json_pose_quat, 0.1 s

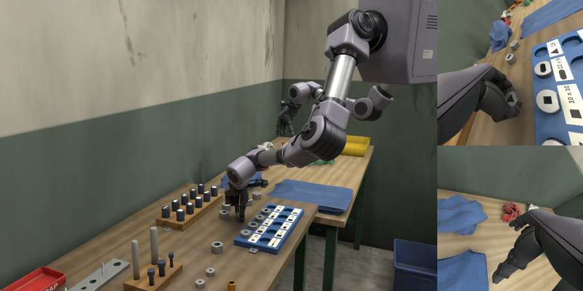R 623 -92 207, -13 -1 -99, 97 -19 -12, 96, tips 15 -12 123, 26 105 124, 5 106 125, -16 106 122, -40 102 103. L 306 403 25, 0 0 -100, -87 50 0, 29, tips 15 -24 124, 22 -68 125, 5 -68 125, -12 -42 56, -28 -40 51. Base. Camera -702 1149 585, 82 -53 -24, -54 -84 0
{"right": {"position": [0.623, -0.092, 0.207], "rotation": [0.036, -0.770, -0.635, 0.052], "gripper": 0.096, "thumb": [0.015, -0.012, 0.123], "index": [0.026, 0.105, 0.124], "middle": [0.005, 0.106, 0.125], "ring": [-0.016, 0.106, 0.122], "little": [-0.040, 0.102, 0.103]}, "left": {"position": [0.306, 0.403, 0.025], "rotation": [0.001, 0.502, -0.865, 0.001], "gripper": 0.029, "thumb": [0.015, -0.024, 0.124], "index": [0.022, -0.068, 0.125], "middle": [0.005, -0.068, 0.125], "ring": [-0.012, -0.042, 0.056], "little": [-0.028, -0.040, 0.051]}, "base": [0.000, 0.000, 0.000]}

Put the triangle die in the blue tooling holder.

{"left": {"position": [0.306, 0.396, 0.045], "rotation": [-0.001, 0.482, -0.876, 0.001], "gripper": 0.014, "thumb": [0.017, -0.043, 0.119], "index": [0.021, -0.058, 0.123], "middle": [0.005, -0.058, 0.122], "little": [-0.027, -0.040, 0.051]}}
